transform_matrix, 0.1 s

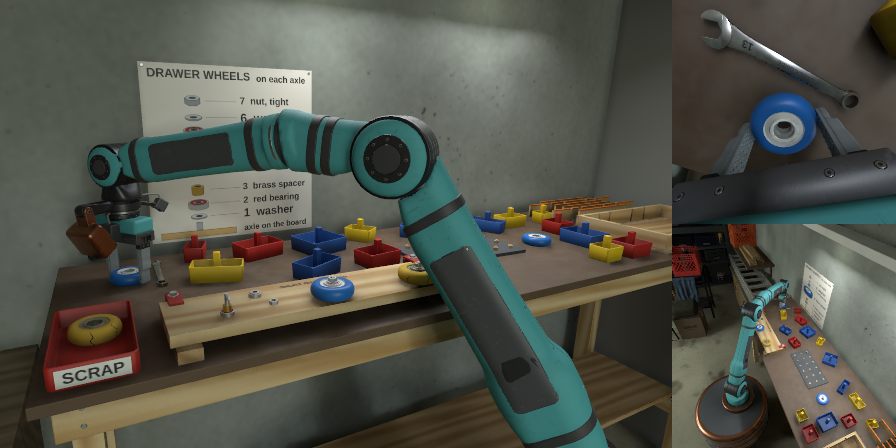R 783 481 17, 0 0 -100, -87 -50 0, 74. Base. Camera -185 670 345, 78 -58 -24, -59 -80 1
matrix: 0.500 -0.866 -0.001 0.783 -0.866 -0.500 -0.002 0.481 0.001 0.002 -1.000 0.017; gripper: 0.074
base: 0.000 0.000 0.000

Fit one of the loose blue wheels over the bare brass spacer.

matrix: 0.500 -0.866 -0.001 0.783 -0.866 -0.500 -0.002 0.482 0.001 0.002 -1.000 0.021; gripper: 0.065
